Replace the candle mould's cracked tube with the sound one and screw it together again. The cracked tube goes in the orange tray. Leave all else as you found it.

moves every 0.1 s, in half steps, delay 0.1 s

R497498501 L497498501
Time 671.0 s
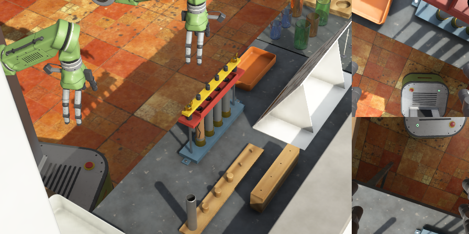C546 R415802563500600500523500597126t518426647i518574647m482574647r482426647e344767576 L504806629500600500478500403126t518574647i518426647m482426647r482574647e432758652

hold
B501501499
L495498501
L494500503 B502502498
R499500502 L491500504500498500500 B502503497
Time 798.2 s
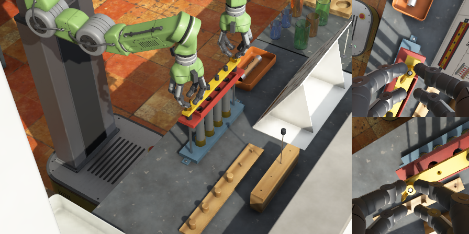C546 R495797559500600500584500555008t518488647i518512647m482512647r482488647e430760592 L533797612500600500599500485008t518512646i518488647m482488646r482512646e479754663

R499500502501384498500e503500499 L499498502500384500500e505504496
R499498502501384498500e504504498 L499498502500384500500e504498498
R499498502500386500500e504504498 L499498502500384500500e503496499
R497498501500386500500e505504499 L499500502500384500500e501498498
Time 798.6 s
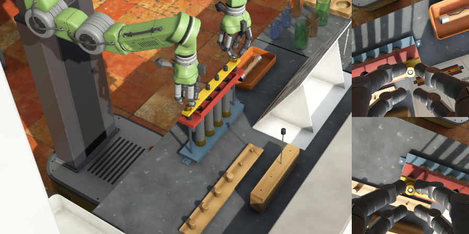C546 R495797559500600501516499599008t518488647i518512647m482512647r482488647e430759592 L533797612500600500578500563008t518512646i518488647m482488646r482512646e479756663

R499500502500384500500 L499500502500384500500
R497498501500384500500e500496500 L497498501500384500500e502502497
R498498503500384500500e503502499 L497498501500384500500e501496498
R497498501501384498500e503506499 L496498502500386500500e501496498
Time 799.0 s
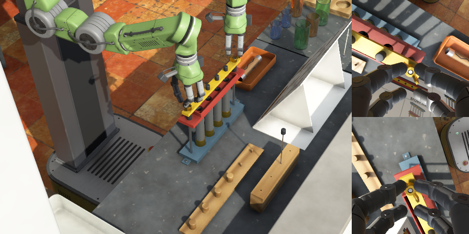C546 R495797559499600500438499578008t518488647i518512647m482512647r482488647e430759592 L533797612500600500505500600008t518512646i518488647m482488646r482512646e479757663

R497504501501390498500 L498502503501392498500e501502498
R497518501500430500500 L499518502501430498500
R499532502500480500500 L497534501500480500500e499514502
R499526502500542500500 L499528502500542500500
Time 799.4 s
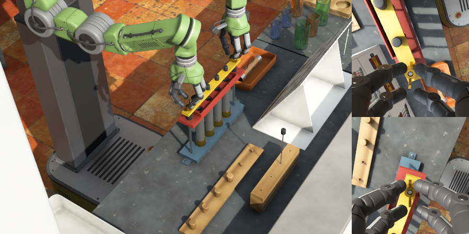C546 R495800559499600500404499528008t518488647i518512647m482512647r482488647e429759592 L533800612500600501447499585008t518512646i518488647m482488646r482512646e479757663

R499508502498588499500 L499510502500588500500
R497498501498612499500 L499498502497612501500
R497500501500616500500 L497498501499616502500
R499500502500616500500 L497498501500616500500
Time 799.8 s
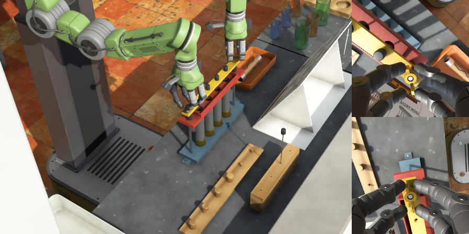C546 R495802559500600500438500578009t518487647i518512647m482513647r482488647e430764592 L533802612500600500506500600009t518512646i518486647m482488646r482513647e478756664

R499498502500616500500 L497498501500616500500i500502499
R497500501499616502500t500502499m500498499 L497500501500616500500
R497500501499616502500m500497499 L499498502500616500500i500503499r500497499
R499498502500616500500 L499498502500616500500
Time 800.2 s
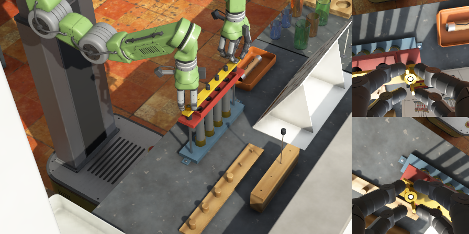C546 R495802559500600500516500599009t518487647i518512647m482514647r482488647e431768592 L533802612500600500578500563009t518512646i518487647m482488646r482514647e478753664

R499498502500616500500 L499498502500616500500e503500499
R497498501500616500500m500496499 L499498502500616500500i500504499r500497499e504508498
R497500501500616500500t500502499 L499498502500616500500
R499498502500616500500 L499498502500616500500e503500499
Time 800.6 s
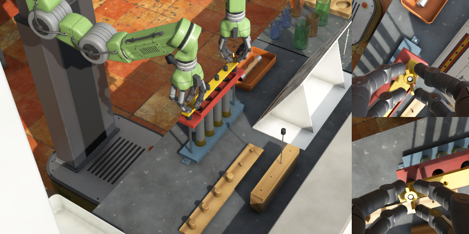C546 R495802559500600500584500554009t518487647i518512647m482513647r482488647e431768592 L533802612500600500599500485009t518512646i518486647m482488646r482513647e478752664

R499498502500616500500 L497498501500616500500
R497498501500616500500 L497498501500616500500i500505498r500497499e504502498
R497498501500608500500t500503499m500495499 L499498502500608500500
R497500501500570500500t500504499 L499500502500570500500r500496499
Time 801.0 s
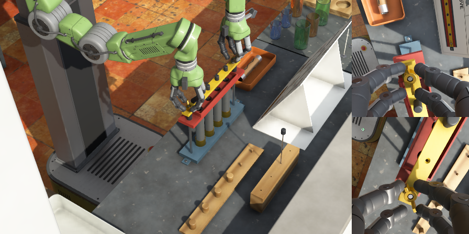C546 R495802559500600501597500475010t518486647i518512647m482514647r482488647e431768592 L533802612500600501556500417010t518512646i518486647m482488646r482513647e477751664

Rt500505499 L499500502500528500500i500506498
R499500502500506500500m500493498 Lr500494499
Rm500492497 Li500508497
Rt500506498 Lr500493498
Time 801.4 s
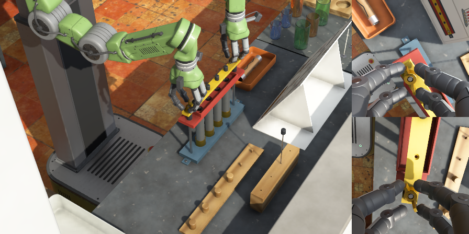C546 R495802559500600501589500455010t518486647i518512647m482515648r482488647e431768592 L533802612500600500537500407010t518512646i518485647m482488646r482514648e477750665

Rm500491497 Li500509497
Rm500491497
Rt500507498m500491496 Lr500493497
Rm500491496 Li500510496r500492497
